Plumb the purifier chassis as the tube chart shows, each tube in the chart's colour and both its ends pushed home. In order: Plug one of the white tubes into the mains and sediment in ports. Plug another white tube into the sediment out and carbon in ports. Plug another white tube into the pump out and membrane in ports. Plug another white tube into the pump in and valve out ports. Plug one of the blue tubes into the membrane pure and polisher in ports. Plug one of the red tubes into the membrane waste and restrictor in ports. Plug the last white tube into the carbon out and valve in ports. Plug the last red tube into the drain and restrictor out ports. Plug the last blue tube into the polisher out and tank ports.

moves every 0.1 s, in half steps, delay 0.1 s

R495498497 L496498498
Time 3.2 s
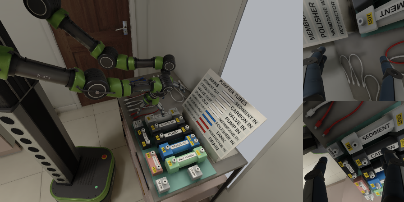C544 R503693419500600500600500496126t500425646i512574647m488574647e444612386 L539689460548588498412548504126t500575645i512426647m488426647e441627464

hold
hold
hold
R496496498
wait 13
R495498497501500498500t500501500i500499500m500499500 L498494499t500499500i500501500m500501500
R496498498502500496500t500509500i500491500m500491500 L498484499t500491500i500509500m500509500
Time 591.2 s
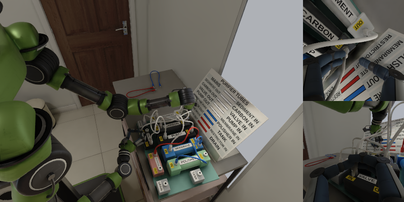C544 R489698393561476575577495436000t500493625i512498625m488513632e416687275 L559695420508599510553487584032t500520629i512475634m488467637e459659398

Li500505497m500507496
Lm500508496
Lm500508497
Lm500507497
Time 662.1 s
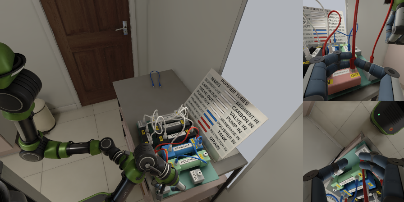C544 R522689312512599498406512531023t500479630i512519631m488519631e449689272 L504696344600501497497508400004t500510625i512489630m488488631e363688356

R499482496
R499482496
R499484496
R499484496
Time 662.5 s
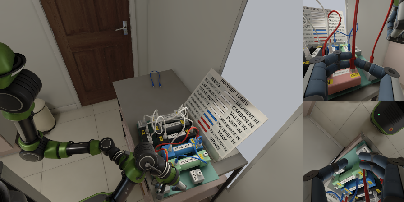C544 R522687311512599498406512531023t500479630i512519631m488519631e450689273 L504696344600501497497508400004t500510625i512489630m488488631e363688356

R500484497
R499482498
R499482498
R498482497
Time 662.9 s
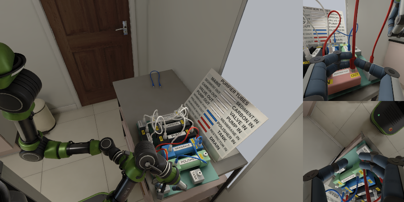C544 R522684311512599498406512531023t500479630i512519631m488519631e452688274 L504696344600501497497508400004t500510625i512489630m488488631e363688356

R499484496
R499484496
hold
hold
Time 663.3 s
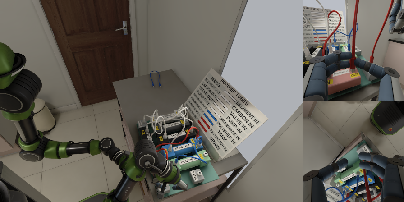C544 R522682311512599498406512531023t500479630i512519631m488519631e453688275 L504696344600501497497508400004t500510625i512489630m488488631e363688356

hold
hold
L506492505500506497500
L521486509498512494500
L545478507497518490500
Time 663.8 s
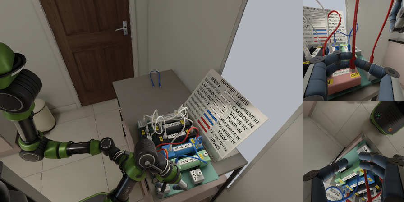C544 R522682311512599498406512531023t500479630i512519631m488519631e453688275 L504695344600500496496508400004t500510625i512489630m488488631e364688355

L565476497495520486500
L567492491493510487500
L557510486491496491500
L533526488492486496500
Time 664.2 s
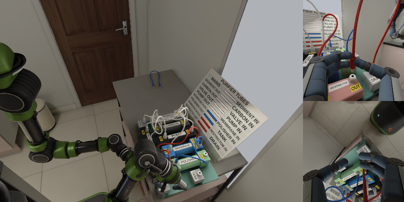C544 R522682311512599498406512531023t500479630i512519631m488519631e453688275 L514693344599494488488505401004t500510625i512489630m488488631e376690356

L513530493493482500500
L499528498496486501500
L496526501
L498518501
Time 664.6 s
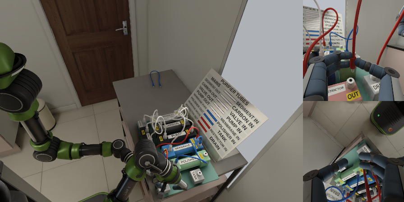C544 R522682311512599498406512531023t500479630i512519631m488519631e453688275 L516697343600493496497502400004t500510625i512489630m488488631e376690357

L500512500
hold
hold
hold
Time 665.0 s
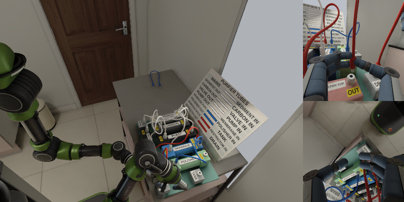C544 R522682311512599498406512531023t500479630i512519631m488519631e453688275 L517699343600493497497501400004t500510625i512489630m488488631e376690357

L497500500501500502500
L496508501506500505500
L496516501510500507500
L496522501510500507500
L496522501
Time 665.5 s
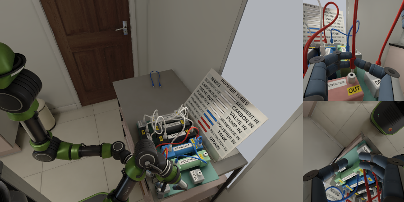C544 R522682311512599498406512531023t500479630i512519631m488519631e453688275 L516700343600495497497504400004t500510625i512489630m488488631e376690357

L497524500
L497524500
L499526498
L497526500
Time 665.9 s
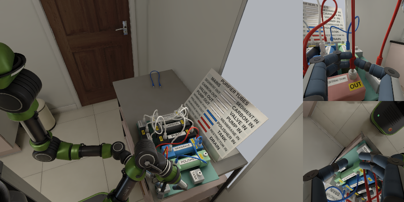C544 R522682311512599498406512531023t500479630i512519631m488519631e453688275 L516703343600496497497507400004t500509625i512489630m488488631e376690357

L497522500
L497518500
L497516500
L497514500
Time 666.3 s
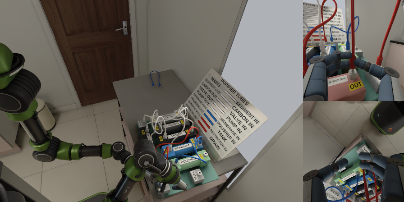C544 R522682310512599498406512531023t500479630i512519631m488519631e453688275 L516703343600496497497507400004t500509625i512489631m488488631e376690357

hold
hold
hold
L497504500500500500500
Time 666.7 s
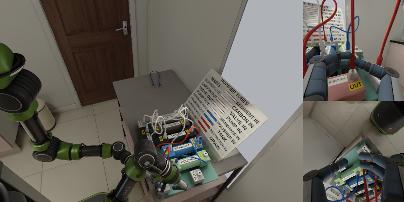C544 R522682310512599498406512531023t500479630i512519631m488519631e453688275 L516703343600497497497507400004t500509625i512489631m488488631e376690357

L497496500
L497492500500500497500
L499488498
L499488498501500494500
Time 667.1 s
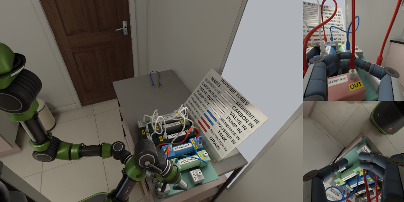C544 R522682311512599498406512531023t500479630i512519631m488519631e453688275 L516702344600497497497507400004t500509625i512489631m488487631e376690357

hold
L496494498
hold
hold
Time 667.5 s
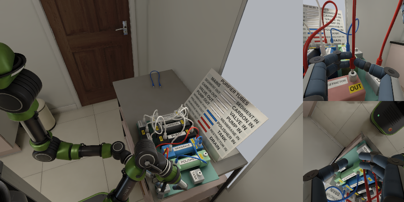C544 R522682311512599498406512531023t500479630i512519631m488519631e453688275 L516701343600495497498507400004t500509625i512489631m488487631e376690357

hold
hold
hold
L500504500
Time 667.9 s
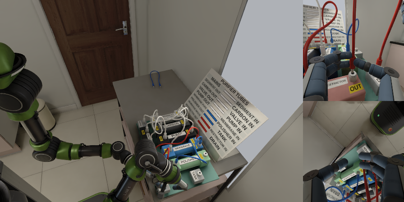C544 R522682311512599498406512531023t500479630i512519631m488519631e453688275 L516701343600495497498507400003t500508624i512489631m488487631e376690357

L502510499
L502516499499500498500
L500518500
L499518498
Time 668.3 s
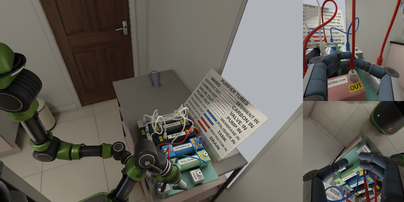C544 R522682311512599498406512531023t500479630i512519631m488519631e453688275 L517703343600494497498507400003t500508624i512489631m488487631e376690357

L497518500
L497522500
hold
L497516500501500502500
